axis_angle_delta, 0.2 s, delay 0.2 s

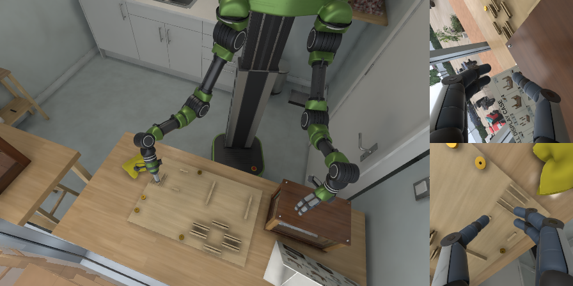R 559 -569 956, 0 0 -100, -92 -39 0, 41, tips 0 -30 145, 12 29 146, -12 29 146. L 789 83 1140, 40 -61 -68, -20 66 -72, 36, tips 0 27 145, 12 -26 147, -12 -26 147. Base. Camera 1062 -332 2038, -55 5 -83, 1 100 6

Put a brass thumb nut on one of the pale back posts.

right position: -0.2 0.3 0.3; rotation: -0.74 -0.67 -0.02 0.1; gripper: 4.1; thumb: 0.0 0.0 0.0; index: 0.0 0.0 0.0; middle: 0.0 0.0 0.0
left position: -0.2 0.3 0.1; rotation: -0.93 -0.36 0.00 0.1; gripper: 3.6; thumb: 0.0 0.0 0.0; index: 0.0 0.0 0.0; middle: 0.0 0.0 0.0
base: 1.9 -1.7 0.0
